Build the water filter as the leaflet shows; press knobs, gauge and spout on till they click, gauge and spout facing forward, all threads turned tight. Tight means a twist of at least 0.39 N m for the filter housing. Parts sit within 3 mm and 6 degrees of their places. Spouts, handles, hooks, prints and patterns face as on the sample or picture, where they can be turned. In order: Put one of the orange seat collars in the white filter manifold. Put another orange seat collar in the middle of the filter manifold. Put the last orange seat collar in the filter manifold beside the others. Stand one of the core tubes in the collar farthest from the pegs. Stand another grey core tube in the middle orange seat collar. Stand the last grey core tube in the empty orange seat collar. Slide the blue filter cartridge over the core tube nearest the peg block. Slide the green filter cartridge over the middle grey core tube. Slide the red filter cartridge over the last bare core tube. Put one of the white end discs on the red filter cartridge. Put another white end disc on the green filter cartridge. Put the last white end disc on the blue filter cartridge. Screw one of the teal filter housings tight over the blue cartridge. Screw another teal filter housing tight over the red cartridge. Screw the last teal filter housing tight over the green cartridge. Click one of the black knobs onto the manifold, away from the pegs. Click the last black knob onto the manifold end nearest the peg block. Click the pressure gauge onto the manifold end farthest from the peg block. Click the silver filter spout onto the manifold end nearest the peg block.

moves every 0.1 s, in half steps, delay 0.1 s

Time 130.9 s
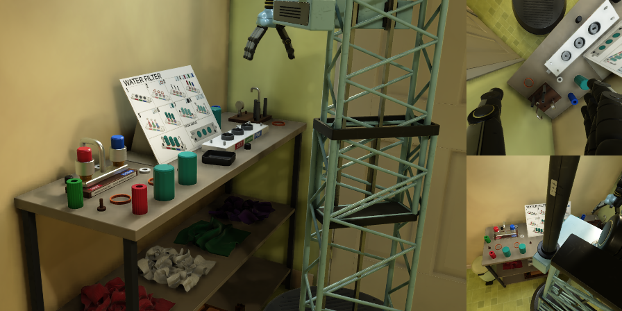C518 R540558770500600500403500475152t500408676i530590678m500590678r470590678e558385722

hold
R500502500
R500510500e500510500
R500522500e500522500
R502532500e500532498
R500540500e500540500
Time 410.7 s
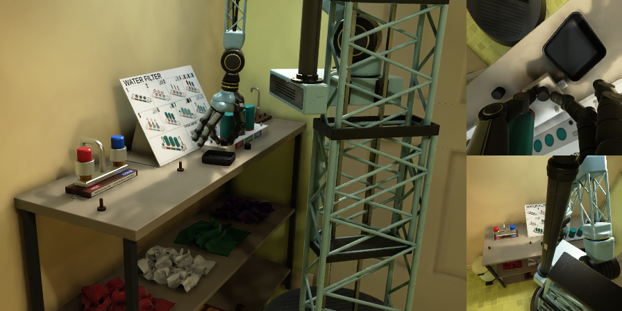C518 R497623687492600503410494458028t500471676i530601674m500523678r470598675e516439676

Rt500498500i500515489r500515489
R500496500t500498500i500511491m500503500r500513490
R500486500t500496500i500507494m500505500r500509493
R509472507500498500500t500497500
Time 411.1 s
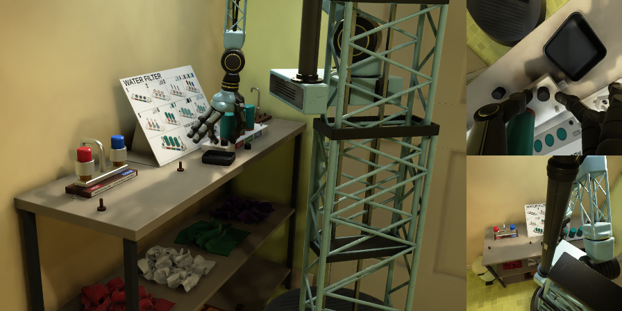C518 R497623687492600503410494458042t500466676i530620661m500531678r470619662e517439676

R528458519500492500500r500502498
R545460531500478500500i500501499
R550480538500454500500
R548500536502438500500
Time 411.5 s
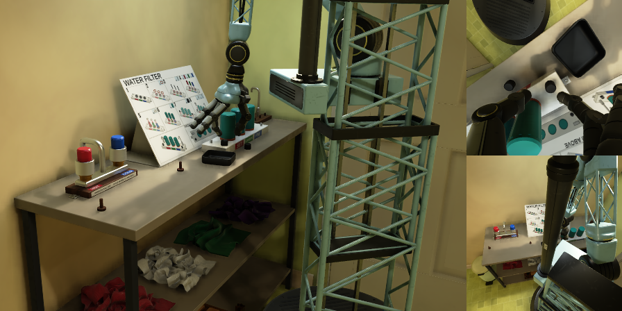C518 R503616690491600503413494451049t500463676i530624657m500535678r470624657e527432680

R545510533502434500500
R541512529502436500500
R537514528502440500500
R534518524502448500500
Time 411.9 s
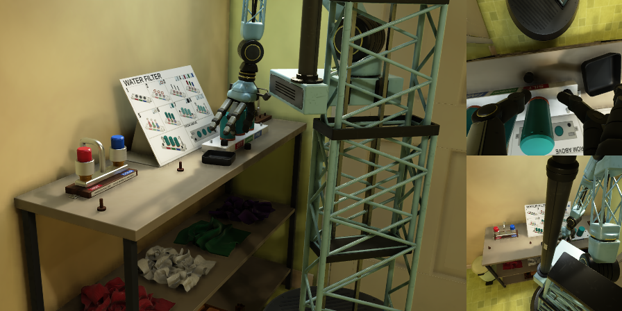C518 R512617697490600500445494417049t500463676i530624657m500535678r470624657e532433690

R528522519500460500500
R521524514500472500500
R513522512500486500500
R506518503
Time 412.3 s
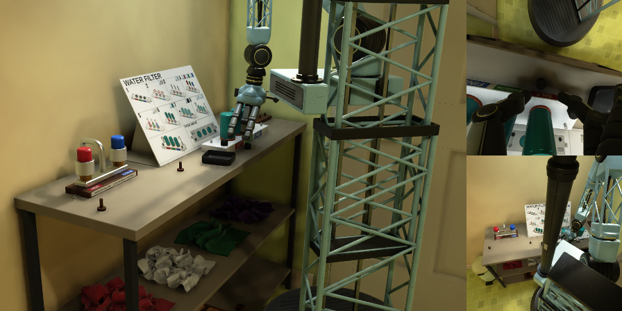C518 R519621702490599497474494404049t500463676i530624657m500535678r470624657e531437696

R502512502
hold
hold
R502500500
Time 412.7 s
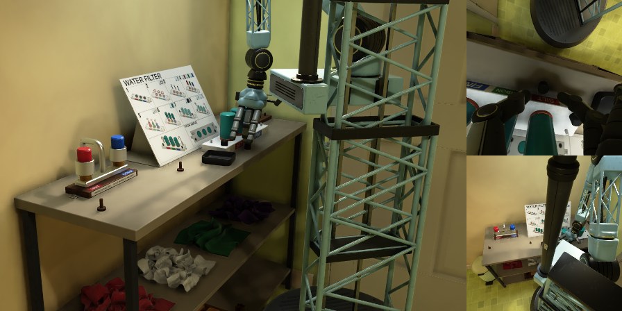C518 R519624702490599496476494403049t500463676i530624657m500535678r470624657e527439696

hold
hold
R500502498
R500504498500498500500
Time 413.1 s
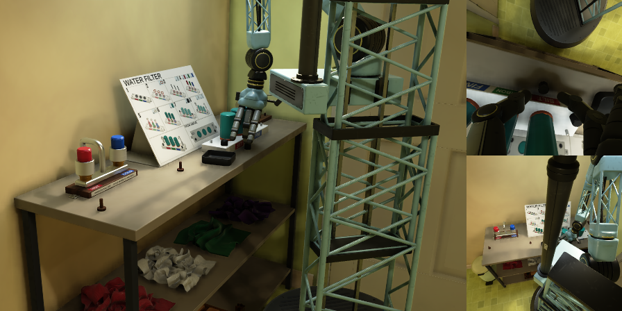C518 R519624702490599497476494403049t500463676i530624657m500535678r470624657e527439696

R500508498
R500508500500498500500
R500508500
R500508500502498500500
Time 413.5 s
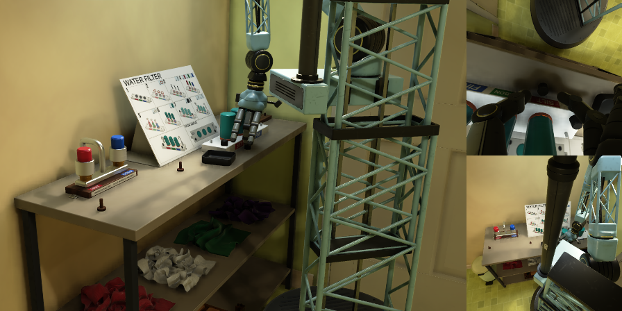C518 R520626702490599496477494403049t500463676i530624657m500535678r470624657e525441696

R500508500
R500508498
R502508500
R502510500
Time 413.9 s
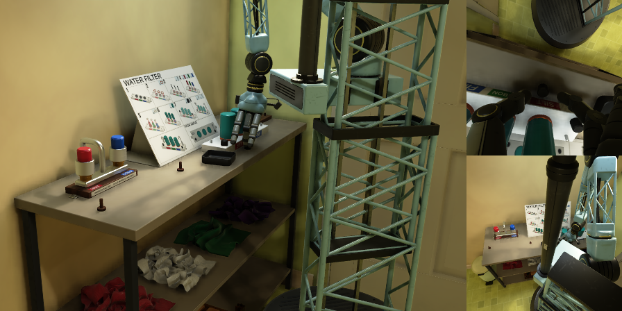C518 R519627702490600497478495403049t500463676i530624657m500535678r470624657e521443694

R500508500
R500508500
R500508500
R500510500
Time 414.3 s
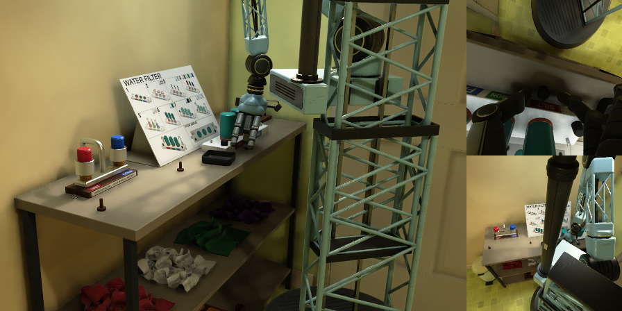C518 R519629702490599497478495403049t500463676i530624657m500535678r470624657e519445693

R500508500
hold
hold
R500500500500502500500t500501500m500499500
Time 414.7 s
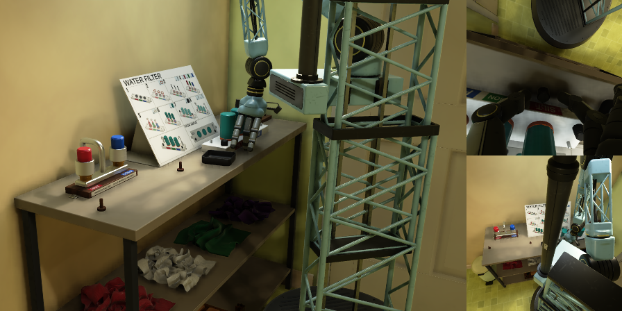C518 R519631702490600497478495403049t500463676i530624657m500535678r470624657e517447693

R500500500500504500500t500505500m500496500
hold
Rm500496500
Rt500505500m500496500
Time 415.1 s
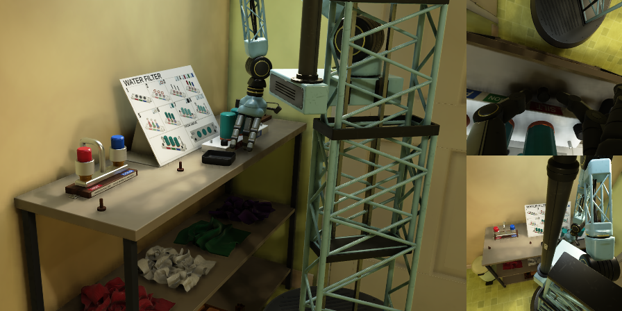C518 R519631702490600497476495403043t500466676i530624657m500533678r470624657e517447693

Rm500496500
Rt500504500m500496500
Rt500504500m500496500
Rt500504500m500496500
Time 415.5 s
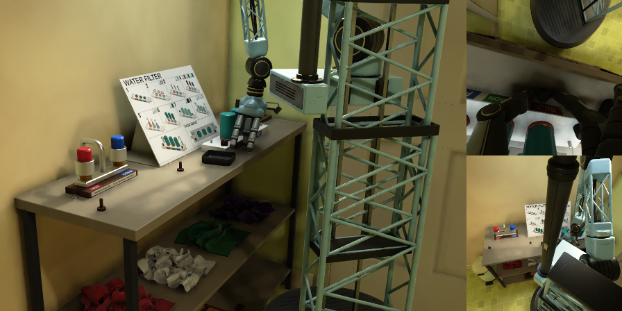C518 R519631702490600497476495403034t500470676i530624657m500528678r470624657e517447693

Rt500504500m500496500
Rt500504500m500496500
Rt500504500m500496500
Rt500504500m500496500
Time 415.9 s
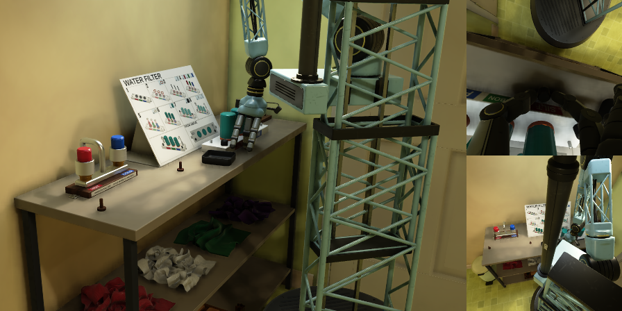C518 R519631702490600497476495403026t500474676i530624657m500524678r470624657e517447693

Rt500499500m500501500
Rt500503499i500498502m500494498r500498502
Rt500507497i500494505m500487495r500493506
Rt500511496i500493506m500483494r500493506
Ri500492506r500492506
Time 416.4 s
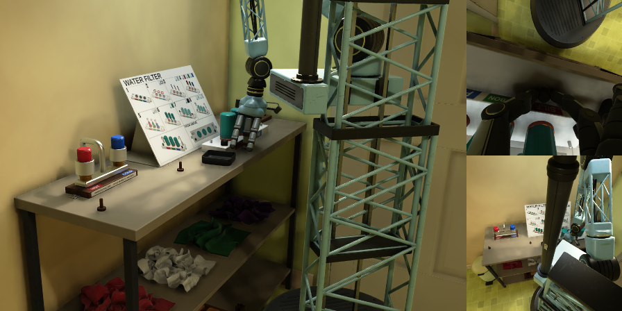C518 R519631702490600497476495403021t500477675i530622659m500521677r470622659e517447693

Ri500492506r500492506
Rt500511497i500492506r500492506
Ri500492505r500492505
Ri500492505r500492505
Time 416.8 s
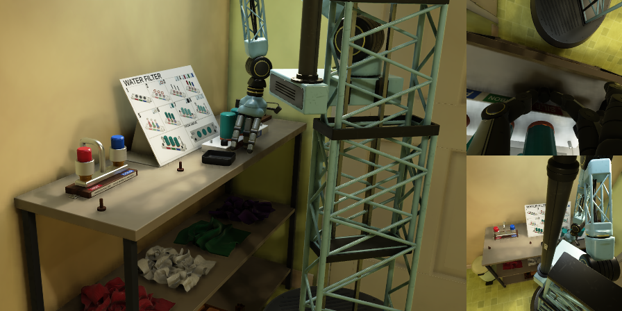C518 R519631702490600497476495403019t500477675i530613666m500520677r470612667e517447693

Ri500492505r500492505
Ri500492505r500492505
Rt500510496i500492504r500492504
R500498500
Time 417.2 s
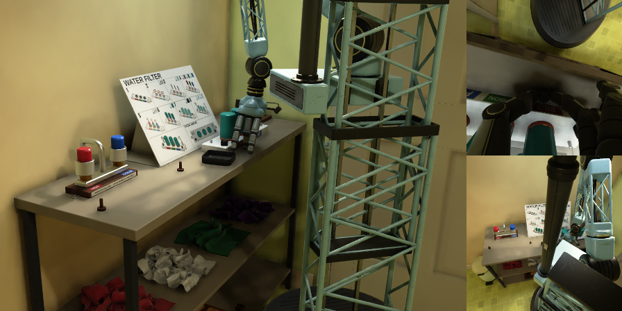C518 R519631702490600497476495403019t500478675i530603672m500520677r470603673e517447693

R500488500i500495502
R504476504i500496502r500497501
R518464522e556462520
R529456544e577456535
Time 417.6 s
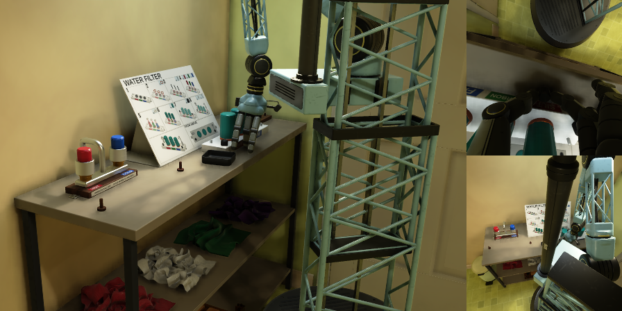C518 R520628702490600497476495403019t500478675i530596676m500520677r470596676e520444693

R534458556e584460542
R535470562e568474538
R533482562e545488527
R533488562e515496510
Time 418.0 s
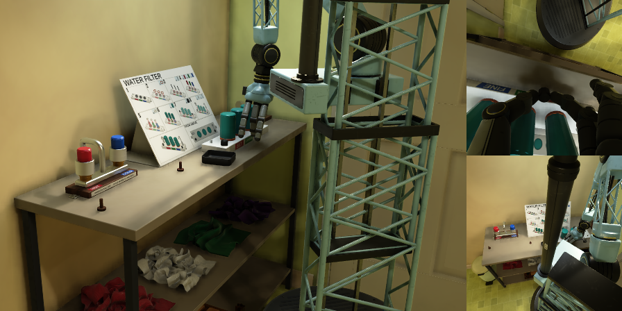C518 R526620713490599497476495403019t500478675i530594677m500520677r470595676e536436700

R530486570500490500500e489502491
R525484581500476500500e483506492
R520484589500466500500e488510503
R513486594500452500500e490514513
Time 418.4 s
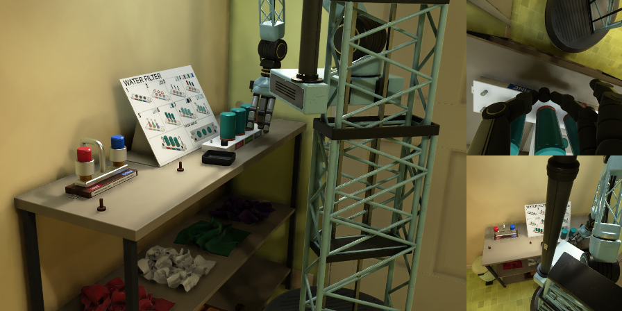C518 R533617728490599496484494401019t500478675i530594677m500520677r470595676e536436701

R505488593502442500500e490518517
R498490588502444500500e490520521
R495496580502452500500
R494504568502462500500
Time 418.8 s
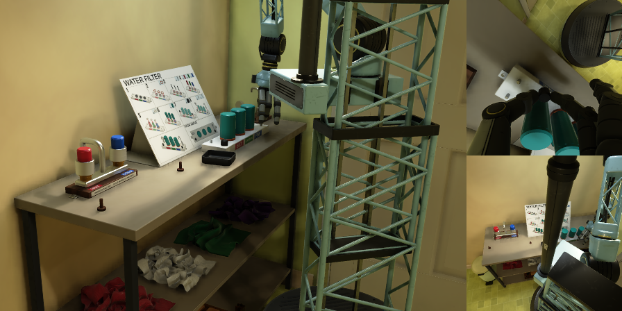C518 R535614747492599492522494403019t500478675i530594677m500520677r470595676e534440705

R492510555502474500500
R494516536502486500500
R496518520
R499514508
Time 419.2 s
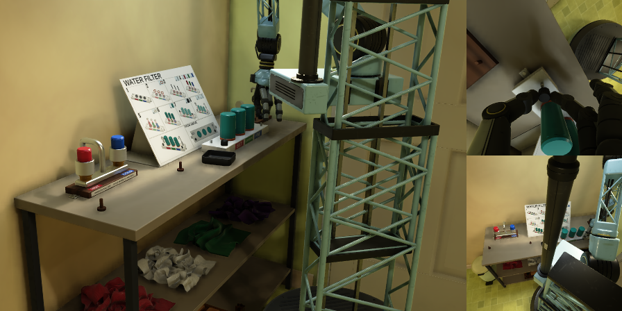C518 R534616759493599491542495409019t500478675i530594677m500520677r470595676e533445711

hold
hold
hold
R500500500
